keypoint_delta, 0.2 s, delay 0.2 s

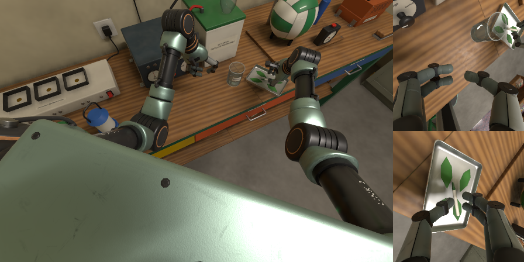R 349 610 560, -1 86 50, 25 -48 84, 14, tips 0 -16 146, 12 15 147, -12 14 147. L 34 521 494, 37 92 11, 92 -34 -20, 18, tips 0 18 129, 12 -17 131, -12 -17 131. Camera 660, 0 91 42, 100 0 0

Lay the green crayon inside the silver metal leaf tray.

R494436458499502495501497503t500500500i500500500m500501500 L500500500504499499496502501t500501500i500500500m500500500
